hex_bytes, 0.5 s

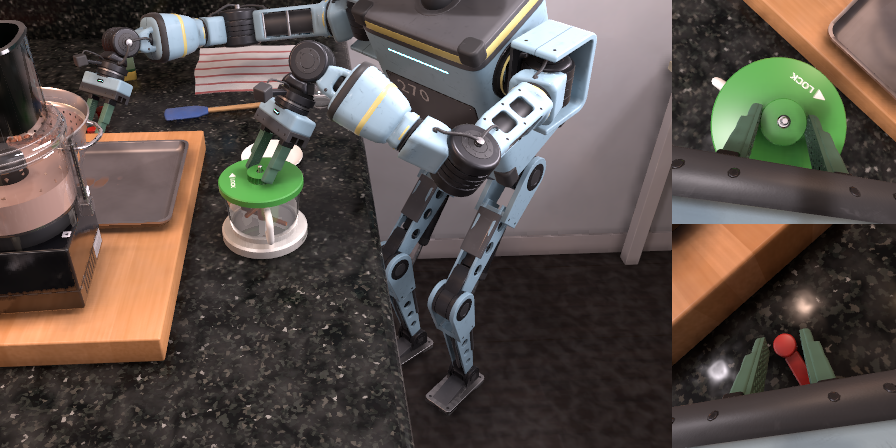R -565 781 1426, -31 76 -57, -88 0 48, 35. L -134 659 1047, -45 83 -33, -57 2 82, 47. Base. Camera 801, 0 60 80, 100 0 0

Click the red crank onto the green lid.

8067FF8028067FE7FBFFF7DC7FE841800800800A9C800800800
